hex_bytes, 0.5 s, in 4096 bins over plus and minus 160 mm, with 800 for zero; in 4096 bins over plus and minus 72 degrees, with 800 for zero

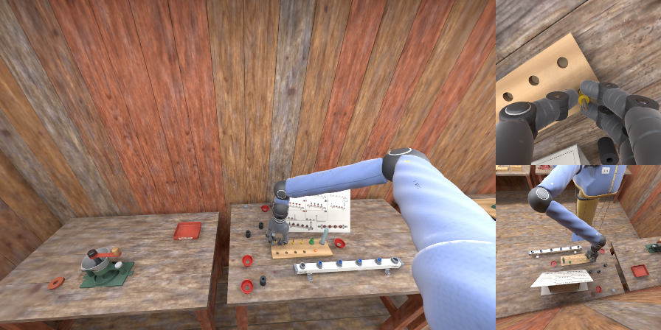R 159 837 592, 1 100 0, -85 1 53, 1, tips 0 -11 177, 15 11 178, -15 14 178. Base. Camera 888, 0 50 87, 100 0 0

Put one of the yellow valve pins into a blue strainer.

8314E86187DD812800FFF8008008008008008008008008008007FF7FF
